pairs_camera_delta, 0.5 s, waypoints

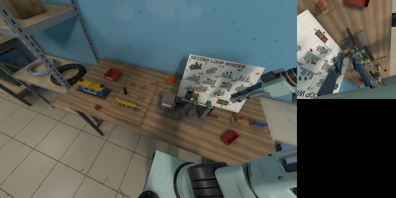R 446 -8 552, -36 36 86, -56 66 -51, 25. Base. Camera 641, 0 -60 -80

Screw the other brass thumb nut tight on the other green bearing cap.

position x=-94 y=+29 z=+9 rotation rx=+3.0 ry=-11.3 rz=-8.7 grip=-25 | base forward=+0 left=+0 turn_left=+0.0
